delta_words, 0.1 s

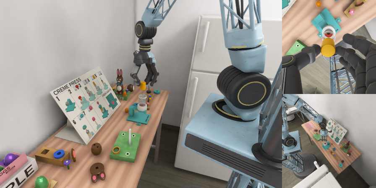R 24 351 857, -1 100 1, 86 0 51, 31, tips 0 -31 175, 30 38 178, 0 24 177, -30 38 178. Base. Camera 603, 1 45 89, 100 -3 0

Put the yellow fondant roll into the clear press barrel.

R down 2 near 3 tipaway 0 close 15t500502499i500500500m500497499r500500500 B500500500
